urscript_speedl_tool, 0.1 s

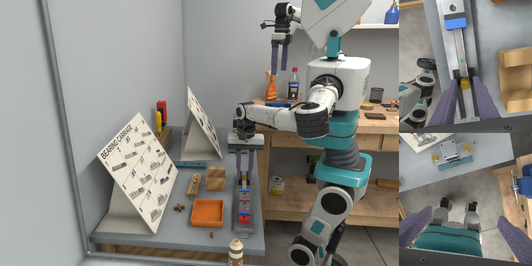R 364 236 1473, 0 100 0, 52 0 85, 128. L 163 575 1085, 0 100 0, -99 0 13, 30. Base. Camera 623, -1 34 94, 100 2 0

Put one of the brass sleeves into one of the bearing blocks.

speedl(in_tool([0.000, 0.000, 0.000, 0.00, 0.00, 0.00]), a=5) # right
rq_move(0) # right
speedl(in_tool([-0.003, -0.001, -0.052, 0.00, 0.00, 0.00]), a=5) # left
rq_move(196) # left
set_base([0.000, 0.000, 0.00])
